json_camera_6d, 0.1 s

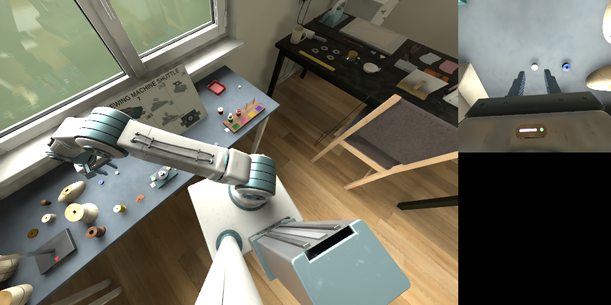R -573 83 733, 0 42 91, -74 60 -29, 38. Base. Camera 764, 0 -43 -90
{"arm": {"position": [-0.573, 0.083, 0.733], "rotation": [0.668, 0.675, -0.311, -0.744, 0.604, -0.286], "gripper": 0.038}, "base": [0.000, 0.000, 0.000]}

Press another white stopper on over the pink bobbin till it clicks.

{"arm": {"position": [-0.573, 0.083, 0.733], "rotation": [0.669, 0.676, -0.310, -0.744, 0.604, -0.288], "gripper": 0.038}, "base": [0.000, 0.000, 0.000]}
